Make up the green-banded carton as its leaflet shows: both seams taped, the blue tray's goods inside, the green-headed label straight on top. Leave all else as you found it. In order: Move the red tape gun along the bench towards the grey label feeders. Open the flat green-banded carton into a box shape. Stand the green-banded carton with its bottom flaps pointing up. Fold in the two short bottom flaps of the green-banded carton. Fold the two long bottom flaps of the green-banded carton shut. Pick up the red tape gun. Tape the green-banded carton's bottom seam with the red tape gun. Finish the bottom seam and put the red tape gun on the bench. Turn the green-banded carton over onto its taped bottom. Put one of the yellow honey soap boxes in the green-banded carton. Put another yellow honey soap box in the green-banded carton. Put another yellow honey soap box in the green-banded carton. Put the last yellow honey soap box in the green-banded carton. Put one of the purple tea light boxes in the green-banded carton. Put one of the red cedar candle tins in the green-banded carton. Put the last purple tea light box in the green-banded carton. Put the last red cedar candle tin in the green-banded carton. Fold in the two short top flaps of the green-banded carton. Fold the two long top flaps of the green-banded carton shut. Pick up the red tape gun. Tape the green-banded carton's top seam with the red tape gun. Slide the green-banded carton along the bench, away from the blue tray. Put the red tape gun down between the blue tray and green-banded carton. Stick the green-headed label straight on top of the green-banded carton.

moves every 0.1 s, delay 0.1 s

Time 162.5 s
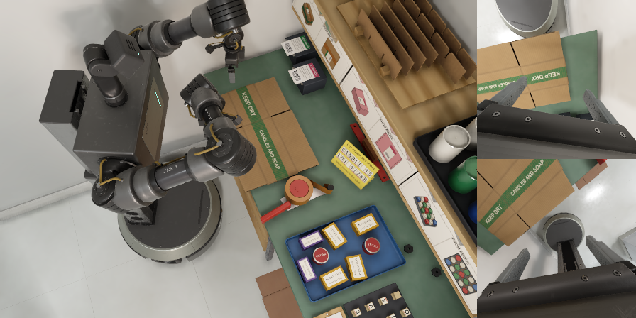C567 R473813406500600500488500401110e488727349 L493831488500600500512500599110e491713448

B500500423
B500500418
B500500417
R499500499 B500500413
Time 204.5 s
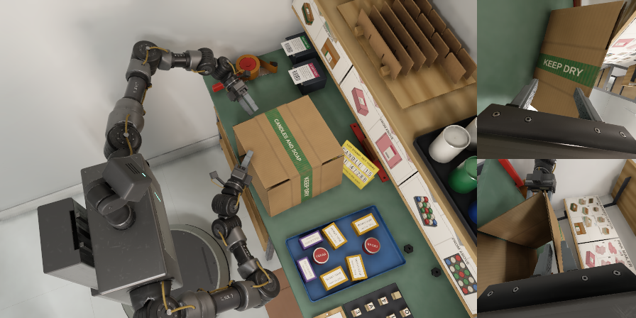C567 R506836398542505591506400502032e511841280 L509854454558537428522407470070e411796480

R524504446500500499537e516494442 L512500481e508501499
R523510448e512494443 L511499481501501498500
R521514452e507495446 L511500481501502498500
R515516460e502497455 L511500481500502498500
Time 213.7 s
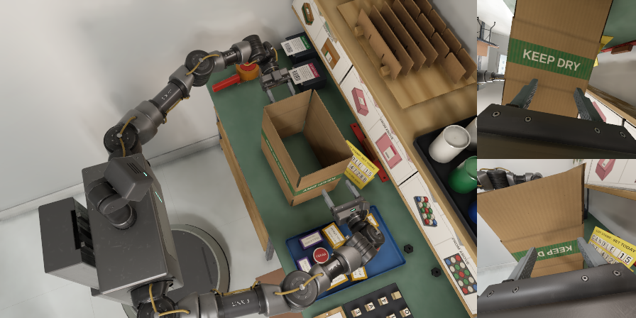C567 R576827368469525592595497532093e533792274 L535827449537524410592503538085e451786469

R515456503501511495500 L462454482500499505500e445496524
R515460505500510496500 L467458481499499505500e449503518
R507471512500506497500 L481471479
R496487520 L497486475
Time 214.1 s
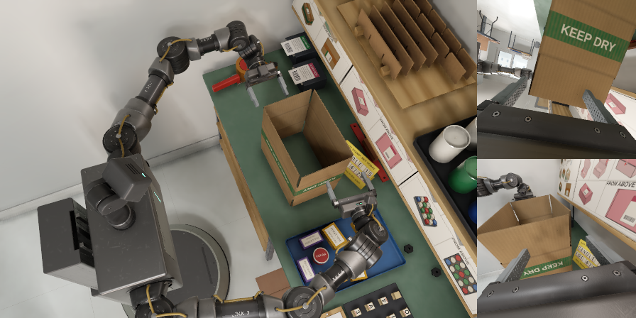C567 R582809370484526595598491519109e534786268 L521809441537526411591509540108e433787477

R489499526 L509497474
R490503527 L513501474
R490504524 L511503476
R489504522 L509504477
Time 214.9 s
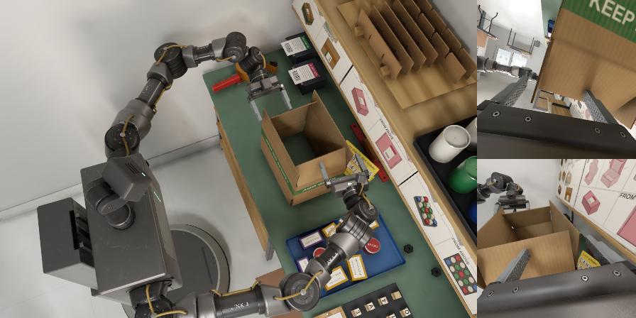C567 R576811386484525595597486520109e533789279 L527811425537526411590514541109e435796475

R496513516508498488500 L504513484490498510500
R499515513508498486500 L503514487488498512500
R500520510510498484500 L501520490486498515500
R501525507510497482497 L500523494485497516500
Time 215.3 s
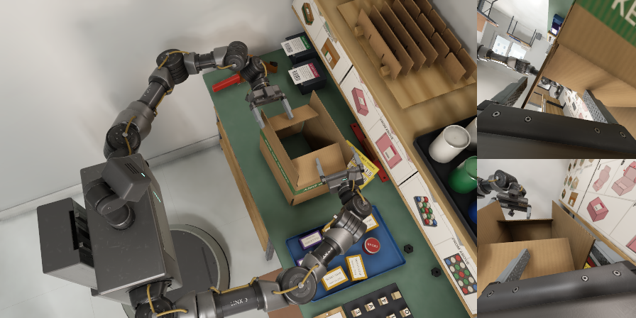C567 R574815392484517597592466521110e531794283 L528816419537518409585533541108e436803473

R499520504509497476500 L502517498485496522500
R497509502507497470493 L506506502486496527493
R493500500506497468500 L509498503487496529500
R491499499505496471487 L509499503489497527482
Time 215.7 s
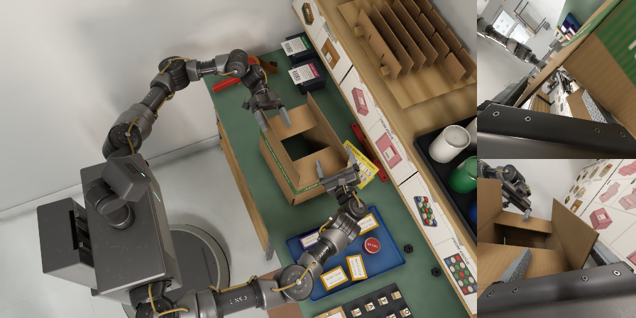C567 R572818393484513598575438520101e531798281 L529818419537514408569562537103e438807471

R491503498504497475500 L511502504490497523500
R490505499504497479490e503496485 L512504506491498519484
R488508498503497481485e502498485 L512506506492498517500
R487509497503497482490e503500489 L512509507493497516490
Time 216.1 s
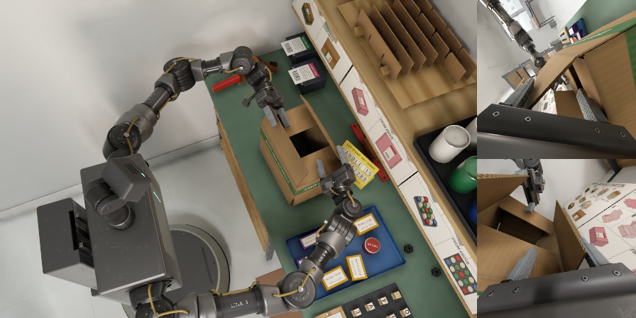C567 R568817392485513598556419519072e532796276 L533818420536514408551580532074e443806469

R488511497502497484490e502501490 L512509508494497514490
R489513497502498487490 L511510508496498510490
L509504507504500494490
R496510500500499496500 L507498506513503476490
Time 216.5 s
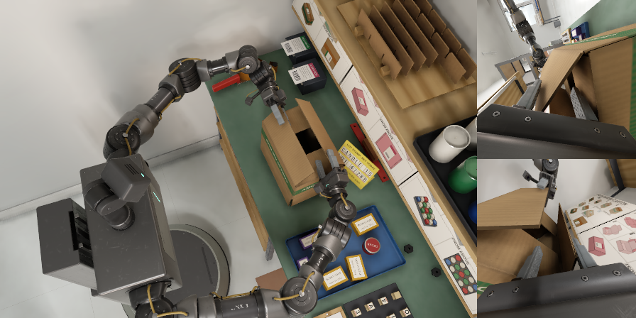C567 R565819391485512598541410517056e533796273 L536819422536514408543585530053e447804467

R498509500 L505494505520506459490
L503492505522508452500
L502493505524508449500
R499509500 L501494506525508449500
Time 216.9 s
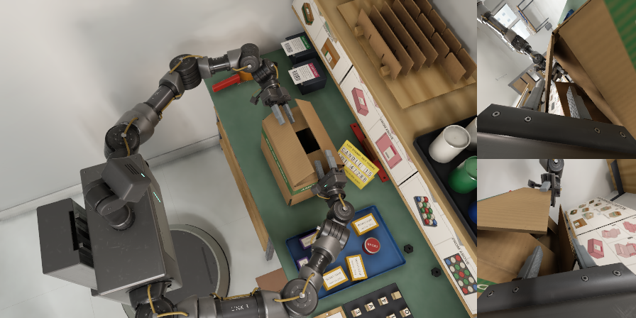C567 R565819391485513598540410517057e533796272 L537816422536515408580546539044e446799469

L500494506525508449500
L500493506524509450516e490482506
L500493507522508454500
L501493507519507462540
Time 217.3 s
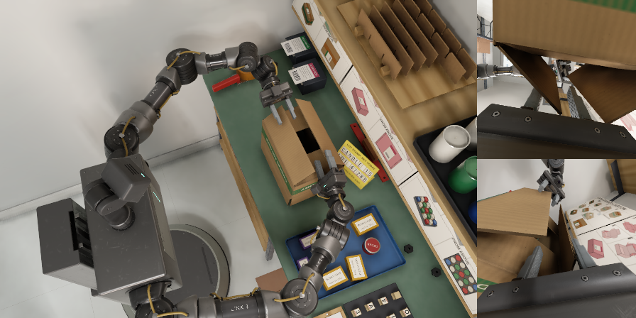C567 R564819391485512598540410517057e533796272 L537812423536517408590469530060e443793472

L505495508
L510499509503500497529
L515505509496496515500
L516510508493495524507
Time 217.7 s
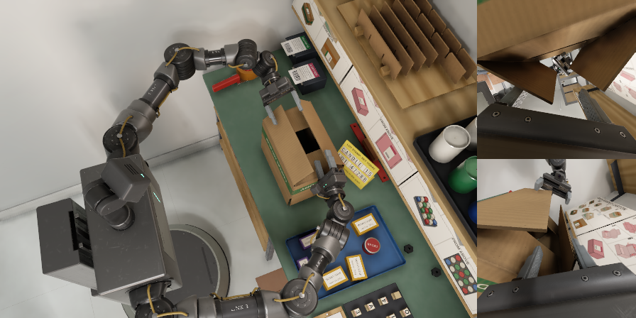C567 R564819391485513598540410518057e533796272 L539810425536518409587458526103e446790471

L514512506491494527500
L511513503491494525500
L507513501492494521500
R499508500498499503508 L505511499494495516500
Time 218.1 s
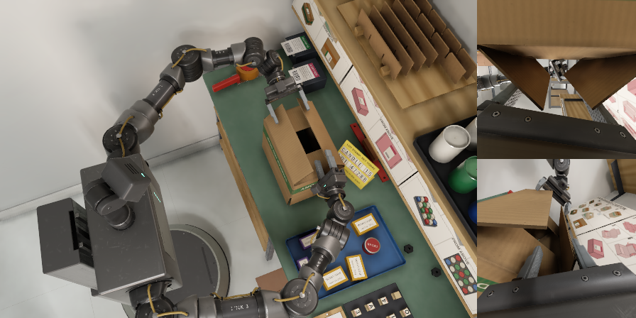C567 R565819391485513598539410518055e533796272 L542813426535520409594491534108e451790468

R502499500495502519500 L504510500496496510497
R506489499492504536514 L503509500499498505496
R509478495491506545500 L504508501
R513466490492506544500 L502509501501499502490
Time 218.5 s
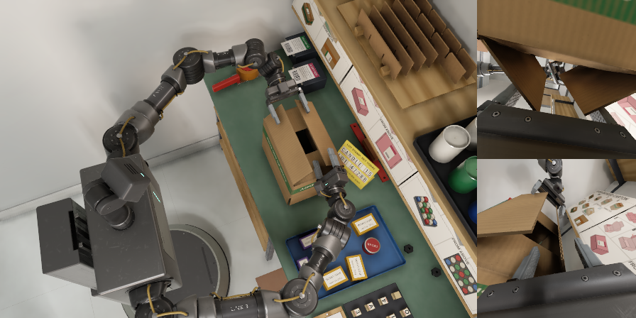C567 R565816391484514598564426521070e533796272 L542814426536519409593499537105e452791468

R514458482493505537500 L501513500501499502490
R515457476494504532505 L501515500501499501481
R518465469495503525500 L501520500
R516477467496504521485 L501521500501500500488
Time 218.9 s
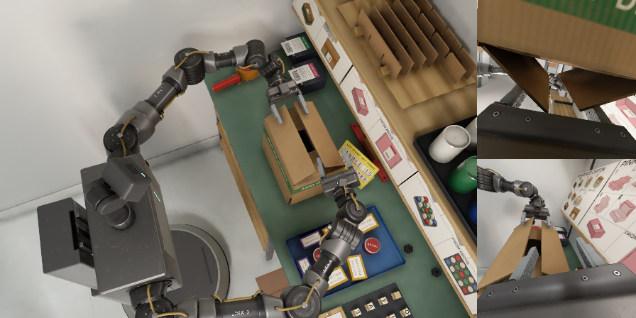C567 R570801384485513598592466519075e534790266 L543817426536520409593500537080e452793467

R498488476500508512500 L501524500501500501500
R473494490504513503500 L501523500
R455497500507517498500 L500523500
R452496504508520497500 L500520501
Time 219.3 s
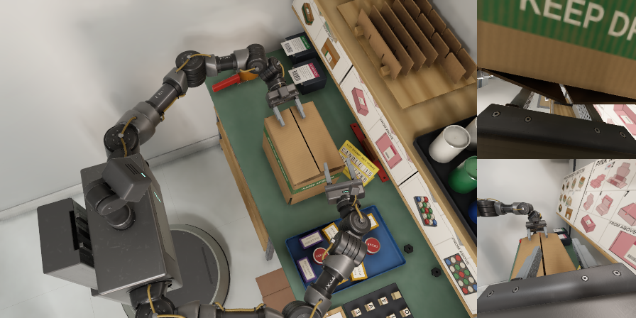C567 R566796376495510599597478507060e533797252 L543823425536519409593500537072e453796466

R455499509508521499500 L500516501
R458501514507521501500
R464505520507522503500
R470507525506523505500
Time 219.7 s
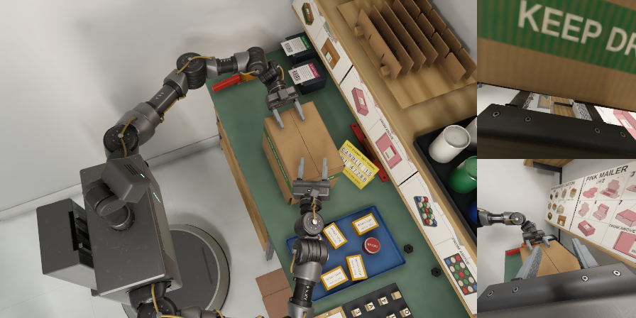C567 R547795381526500597594478475060e530811252 L543824425536518408593500537072e453797466

R478513531505524507500
R485516535503524509500
R494522539501523510500e474533569
R501526541499522512500e473520571
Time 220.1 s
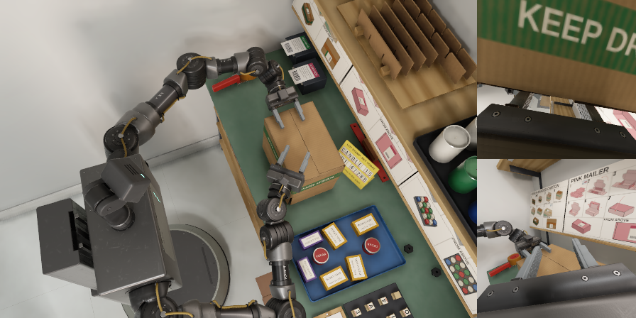C567 R541799391550498586586488450060e523826274 L543824425536518408593500537072e453797466

R509531541496521512500e474508569
R514533540495520513500e475499566
R519535539493520512500e477490560
R521534536492518511500e478487554
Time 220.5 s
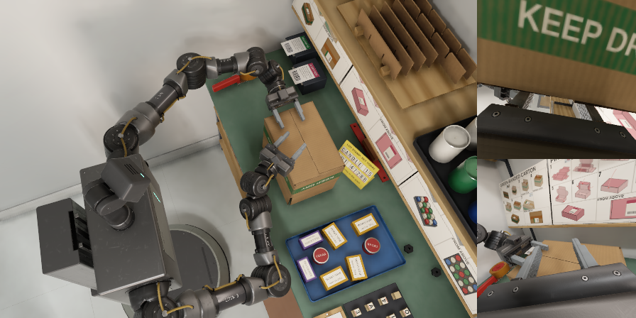C567 R545812407572513568569500427060e514827298 L543824425536518408593500537072e453797466

R517524525494512508500e484490536
R510513513
hold
R503502501499500500500
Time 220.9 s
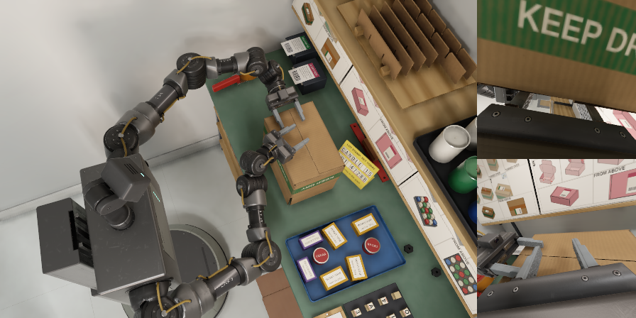C567 R549818413578522559560501420060e510825308 L543824425536518408593500537072e453797466

hold
hold
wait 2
R503501502
R504502503
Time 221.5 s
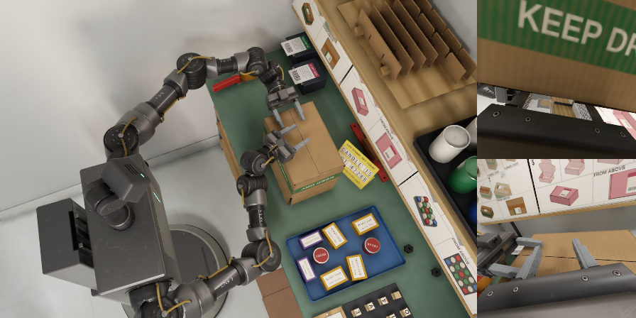C567 R549818413578522559560500420060e510825308 L543824425536518408593500537072e453797466

R504503503
R503503503
hold
hold
hold
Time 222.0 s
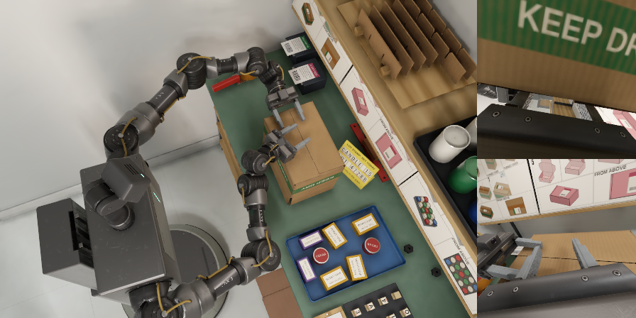C567 R550818414578522559561500420060e510825308 L543824425536518408593500537072e453797466

R502511504500503500500
R503520506499505500500 L501511503
R502526506 L501506503
R502524503 L500499504503499501476
R501517501 L497489510
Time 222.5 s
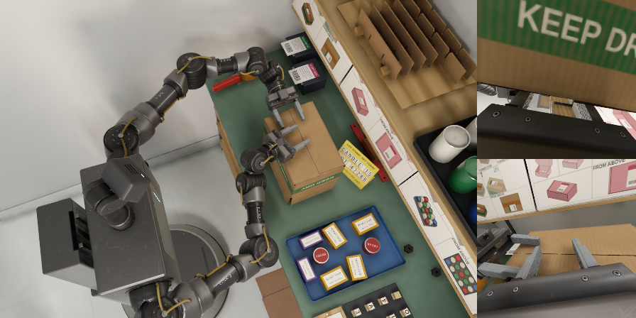C567 R550824415580522555557500418060e508826311 L543824426536518409593500537072e453796466

L491480517503500499500
R502513499 L477479523511500493500
L462486525521500485500
L453494528528501480500
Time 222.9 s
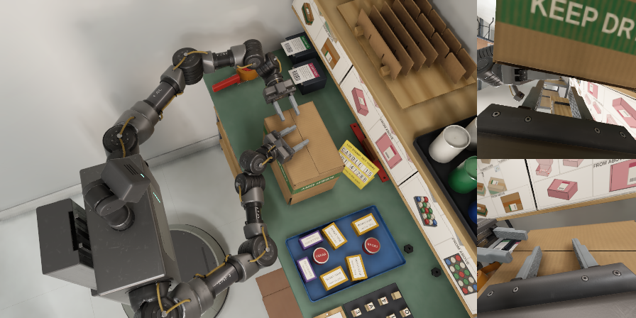C567 R550824415580519556557500418060e508825311 L535817433539527412592487537048e443790472

L451500530531503480500
L455509534532504482500
L459516537533505484500
L463524541532507487500
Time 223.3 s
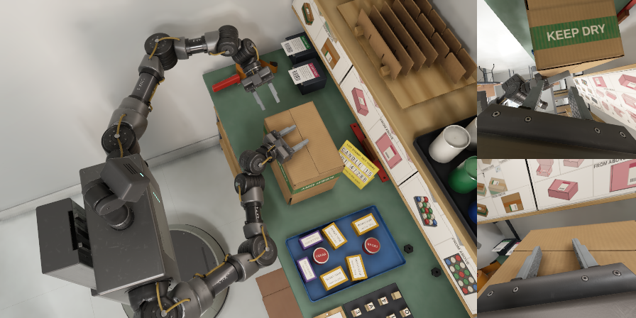C567 R550824415580519556557500418060e508826311 L517819445546549426585451520048e421782480

L467529543532508490500
L471535546531510493500
L475538547530511495500
L479541548529512498500e498493500
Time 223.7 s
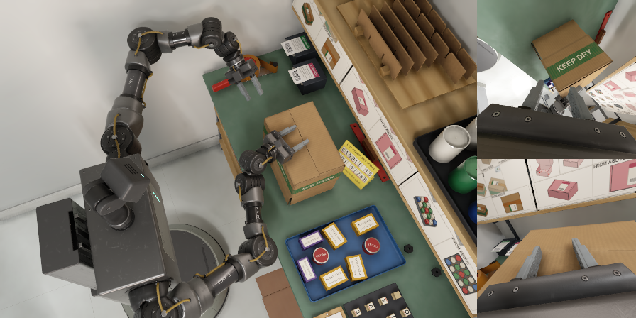C567 R549824415580519556557500418060e508826311 L506830462546569444578438488048e413779481

L481543549529513500500e503493500
L483543550528515503500
L485542551526516506500
L487539551524517508500
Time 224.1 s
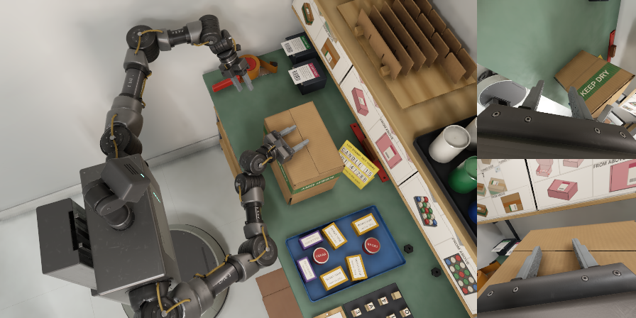C567 R549824415580519556557500418060e508825311 L499844478539584462573447457048e417777480

L488537552524518510500
L488533552523520513500
L488529551521521515500
L488521550519523517500
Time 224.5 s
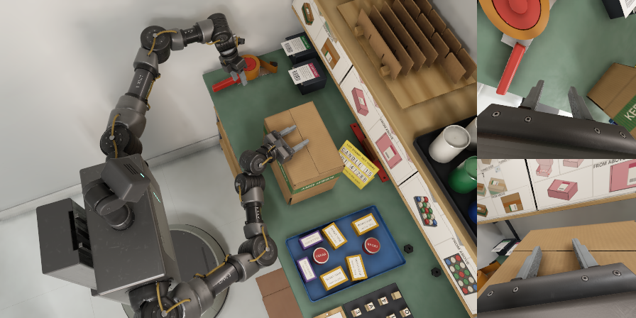C567 R549824415580519556557500418060e508825311 L494857498521596482563473427048e432776477

L488514547518522518500
L494506532513516513500
hold
L502502504
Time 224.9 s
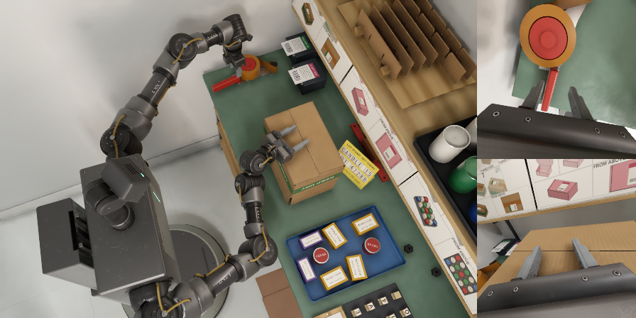C567 R550824415580519556557500418060e508825311 L490861512501600499545499411048e448776470

hold
hold
hold
hold
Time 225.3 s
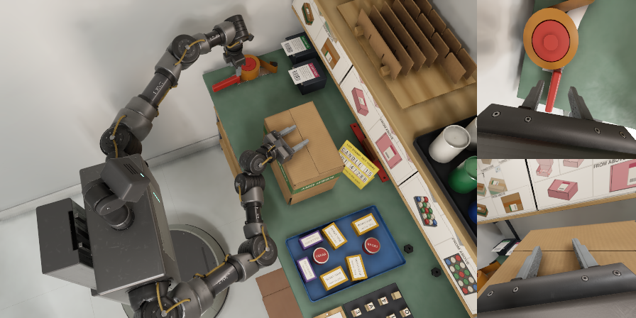C567 R549824415580519556557500418060e508825311 L490861513501600500545500411048e448777470

hold
L502502501
L503503501
L504503501
hold
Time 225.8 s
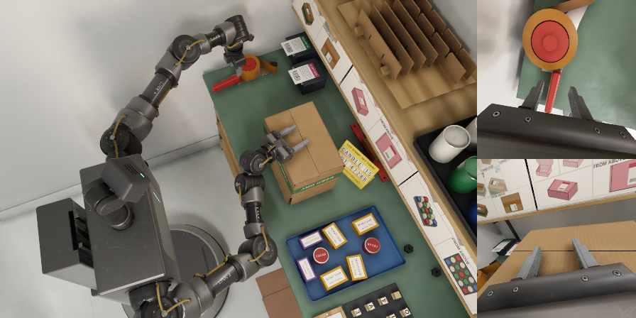C567 R549824415580519556557500418060e508825311 L491861513501600500545500411048e449777470

hold
hold
L500519502
L499536502500499501500
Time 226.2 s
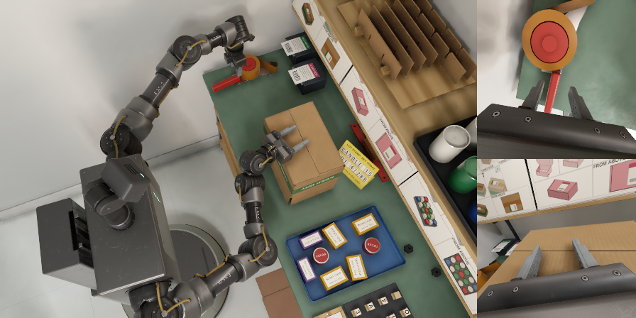C567 R549824415580519556557500418060e508825311 L491862513501600500545500411048e449778470

L498547502
L500544503
L500537502
L500529501
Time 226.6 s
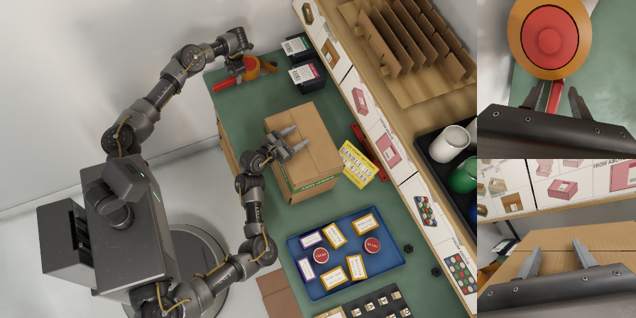C567 R550824415580519556557500418060e508825311 L490878513500600500546500411048e452789468

L501518501
hold
hold
L501502501500500501460
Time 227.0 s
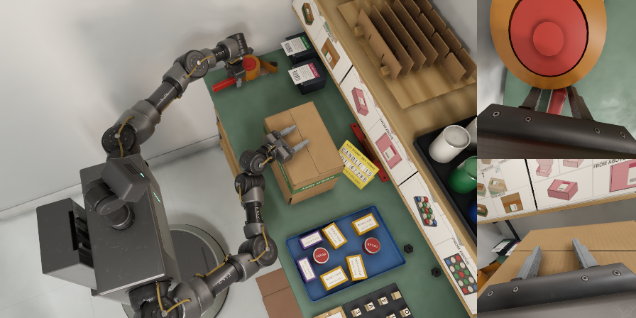C567 R549824415580519556557500418060e508825311 L490882513500600500546500411048e453792467

L502502501500500501460
L502503501500500500460
L502502501500500500460
L501502501500500500471
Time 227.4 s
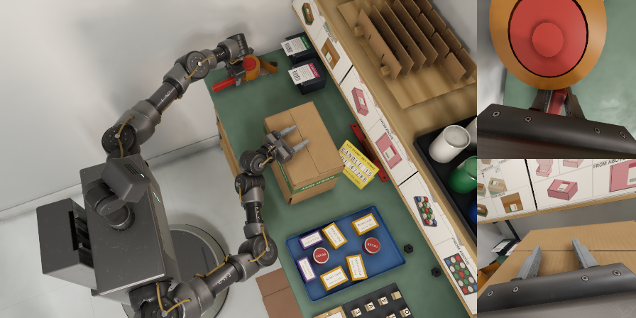C567 R550824415580519556557500418060e508825311 L490883513500600500546500411022e453792467

hold
hold
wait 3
L502488501
L502475500500499500500
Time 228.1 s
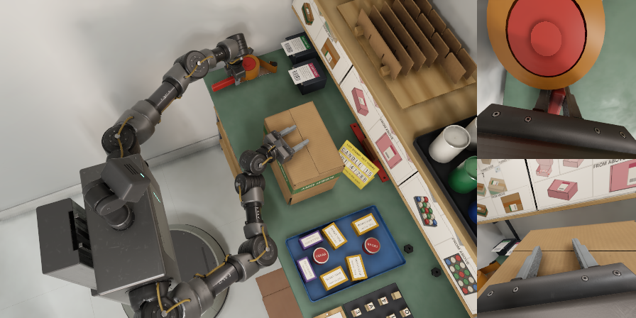C567 R549824415580519556557500418060e508825311 L490883513500600500546500411022e453791467

L502461494501497495500
L502454487503494489500
L504448481504492484500
L509443476504490481500
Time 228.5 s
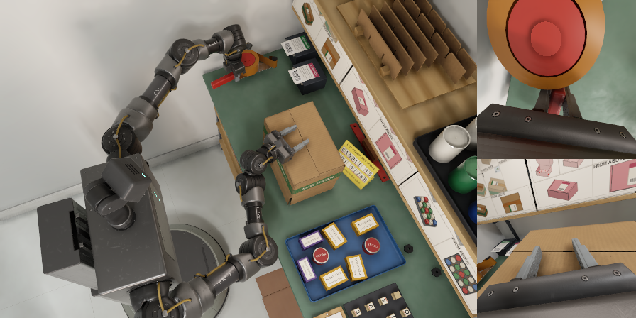C567 R550824415580519556557500418060e508825311 L490866509510599503551497414022e433779476

L515443469502490481500
L521443464500490481500
L524445460498490482500
L527448459497490483500
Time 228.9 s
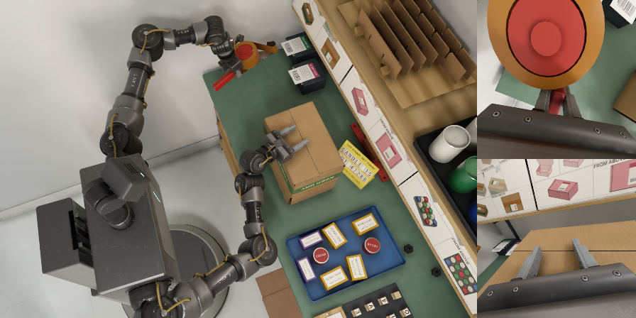C567 R550824415580519556557500418060e508825311 L494847498530595506560486421022e413774480

L530450457496491484500e486491500
L533451455495491485500e496488499
L535453453494492486500e502488499
L536455452494492486500e510488498
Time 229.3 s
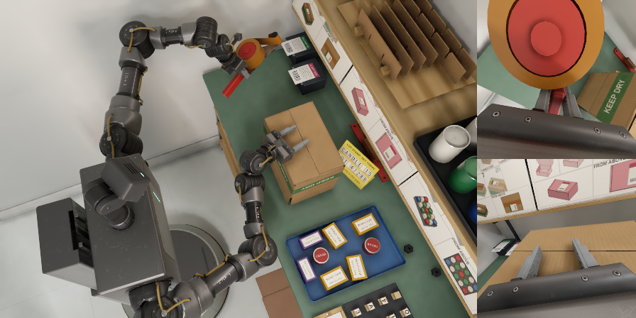C567 R549824415580519556557500418060e508826311 L505826479550587506565467432022e411770480

L537457452493492486500e516486497
L537458452493491487500
L538459450492492487500
L539460450492492488500
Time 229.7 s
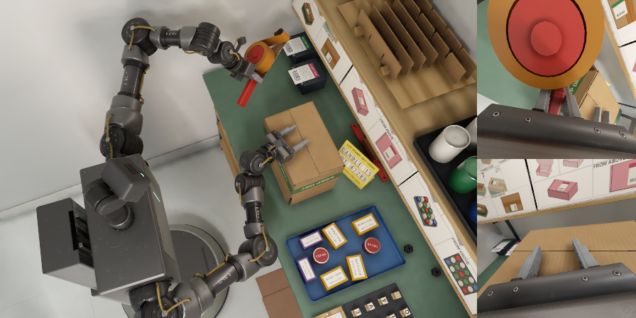C567 R549824416580519556557500418060e508825311 L515812463561579504566452442022e418765479

L539462450491492488500
L539465450491492489500
L540466449491492488500e539479485
L540467449491492489500e541477482
